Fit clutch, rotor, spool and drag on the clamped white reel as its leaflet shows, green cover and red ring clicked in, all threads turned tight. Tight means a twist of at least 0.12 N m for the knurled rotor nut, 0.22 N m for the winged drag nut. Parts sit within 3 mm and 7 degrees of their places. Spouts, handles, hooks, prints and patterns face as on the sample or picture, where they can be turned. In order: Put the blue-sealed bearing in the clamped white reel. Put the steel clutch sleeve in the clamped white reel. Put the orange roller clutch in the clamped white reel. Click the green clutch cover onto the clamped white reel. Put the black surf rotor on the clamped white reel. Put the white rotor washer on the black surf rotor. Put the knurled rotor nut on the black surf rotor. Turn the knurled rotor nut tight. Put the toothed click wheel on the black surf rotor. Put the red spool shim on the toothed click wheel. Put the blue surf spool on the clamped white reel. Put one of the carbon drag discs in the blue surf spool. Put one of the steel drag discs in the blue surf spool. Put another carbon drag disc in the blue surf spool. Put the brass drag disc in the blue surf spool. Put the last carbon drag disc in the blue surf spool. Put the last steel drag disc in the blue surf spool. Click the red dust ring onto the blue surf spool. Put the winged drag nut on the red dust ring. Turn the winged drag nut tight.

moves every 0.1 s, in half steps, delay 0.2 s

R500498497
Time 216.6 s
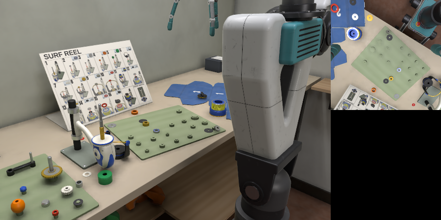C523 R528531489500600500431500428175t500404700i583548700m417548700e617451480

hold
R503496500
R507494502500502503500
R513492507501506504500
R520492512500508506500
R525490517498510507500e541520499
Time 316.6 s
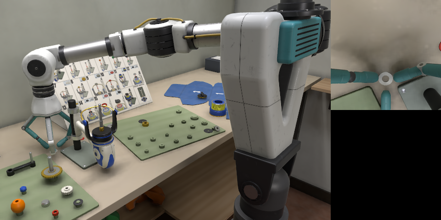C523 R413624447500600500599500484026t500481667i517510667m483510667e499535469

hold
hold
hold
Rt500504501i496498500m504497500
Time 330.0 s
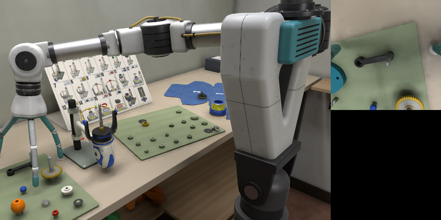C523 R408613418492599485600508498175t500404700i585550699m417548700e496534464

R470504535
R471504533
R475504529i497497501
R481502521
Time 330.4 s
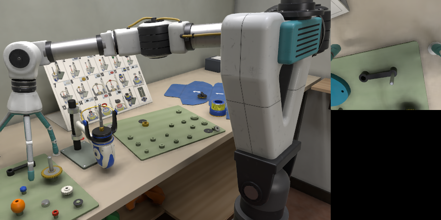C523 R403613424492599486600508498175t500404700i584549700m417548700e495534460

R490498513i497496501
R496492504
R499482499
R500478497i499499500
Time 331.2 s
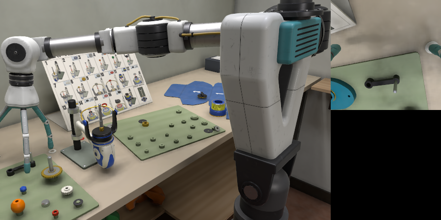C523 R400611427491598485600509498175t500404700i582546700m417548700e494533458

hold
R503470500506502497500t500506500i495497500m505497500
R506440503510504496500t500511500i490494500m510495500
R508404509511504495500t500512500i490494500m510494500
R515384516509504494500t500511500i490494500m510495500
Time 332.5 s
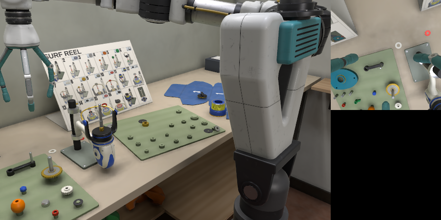C523 R408570438497600497600503494109t500439700i552530700m447531700e496509462

R515516536t500512500i490494500m510494500
R510570521t500512492i490494491m510494494
R506610509t500512481i489494481m510494484
R503626503t500512471i490494471m510494474
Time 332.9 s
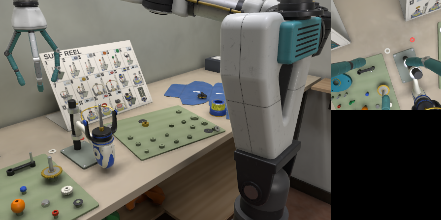C523 R412564446500600500600500493078t500455699i539522699m460523699e498504465

R501634499t500511478i491495478m510495476
R503634497t500511488i492495488m509495485
R501636499t500510497i492496497m508495494
R501634496t500506499i495497499
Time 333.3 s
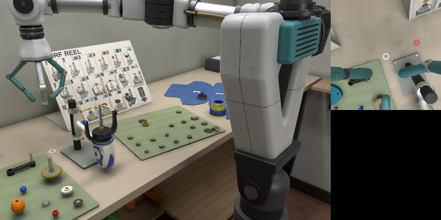C523 R412585447500600500600500493044t500472669i524514669m475514671e499514469

R500628497t500501500i499500500m501499500
R501620496t500506497i493496497m507496497
R501600499t500501500i498499500m502499500
R503578497t500504498i495497498m505497498
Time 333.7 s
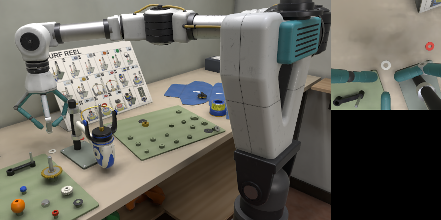C523 R412608447500600500600500493030t500479667i518511667m481511667e498526470

R500546497t500498502i502501502m498501502
Ri502501501
hold
Rm499501500
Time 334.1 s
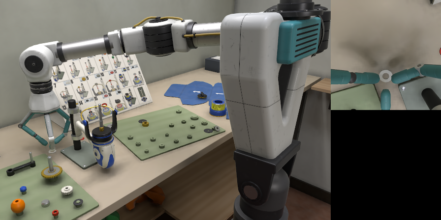C523 R412621447500600500600500493023t500482667i515509667m485509667e498534468

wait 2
R501508499
R503518497
R501524496
R500522497
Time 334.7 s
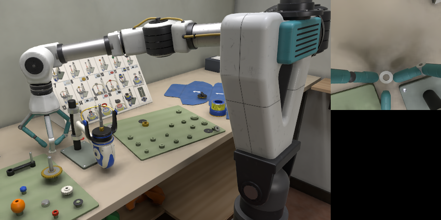C523 R412622447500600500600500493026t500481668i517509667m483510668e498535468

R500516497
R501510499
hold
R503504497
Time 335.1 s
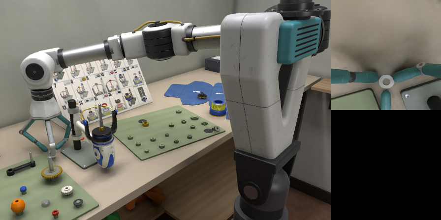C523 R412626447500600500600500493026t500481667i517509667m483510668e498537467

hold
Rt500499501
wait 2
Rt500504501i496498500m504498500
hold
Rt500504501i496498500m504497500
Rt500501500i497498499m503498499
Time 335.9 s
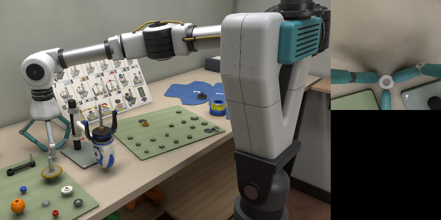C523 R412626447500600500600500493021t500484667i515508667m485509667e498537467

Rt500505497i493496496m507496496
Rt500508495i489493493m511494493
Rt500509495i488493493m512494493
hold
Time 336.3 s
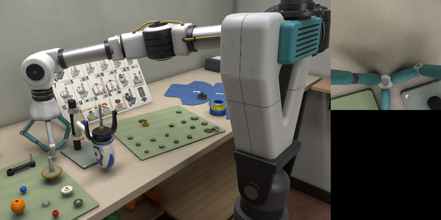C523 R412626447500600500600500493017t500486666i513508667m486507667e498537467

hold
R501496499t500507497i490494495m511495495
R501490499t500506497i491494495m509495495
R501480499t500505498i492495496m508496496
R501474496t500504498i493495496
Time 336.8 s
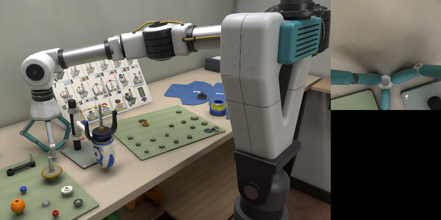C523 R412626447500600500600500493017t500486666i513508667m486507667e498537467

R501478496i494496497m507497496
hold
Rt500504498m507498497
Ri495496497
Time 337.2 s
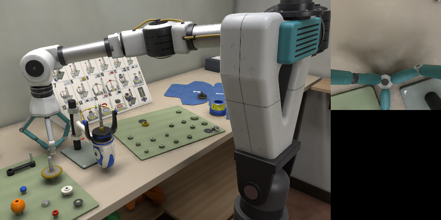C523 R412623447500600500600500493017t500486666i513508667m486507667e498535468

Rm506498497
hold
R501492499
R501480499i495497497
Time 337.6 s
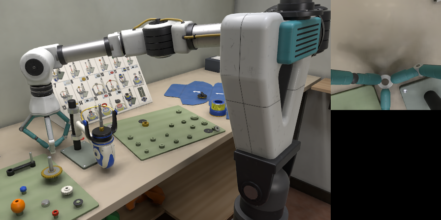C523 R412622447500600500600500493017t500486666i513507667m486507667e498535468

R501460499
R501440499
R501416499
R501392499
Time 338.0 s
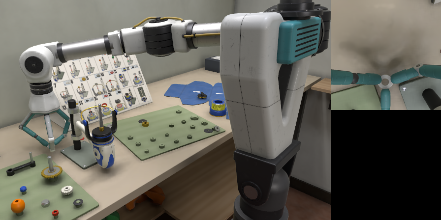C523 R412620447500600500600500493017t500486666i513508667m486507667e498534468

R504374496
R511366492500496500500
R526370483500494500500
R549382473500490500500
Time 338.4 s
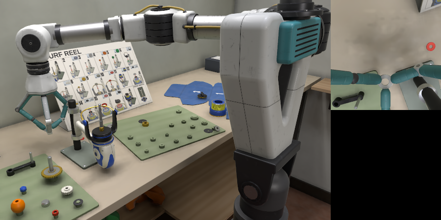C523 R412604447500600500600500493017t500486666i513508667m486507667e499525470

R574404459501490499500
R597430448500490497500
R611452440500490497500
R617466437499488499500
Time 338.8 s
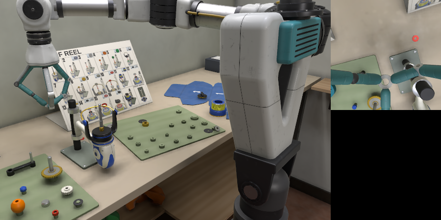C523 R419584444499600500600501497017t500486666i513508667m486507667e502514476

R620470437499484499500
R620470437499478499500
R614468440500474497500
R601470447500472497500
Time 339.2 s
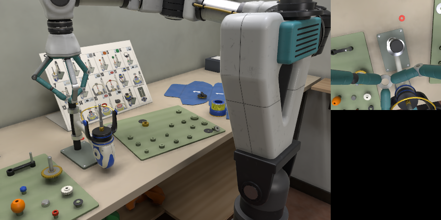C523 R437577434499600500600501504017t500486666i513508667m486507667e510509486

R578482457500474497500
R551502473499478499500
R526514486499486499500
R509514494499492499500
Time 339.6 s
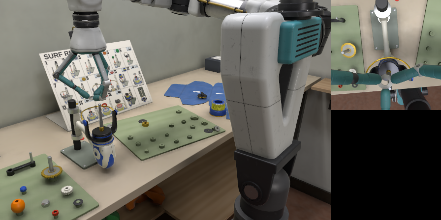C523 R455572425499600501598501520017t500486666i513508667m486507667e515506490

R501506496
hold
hold
hold
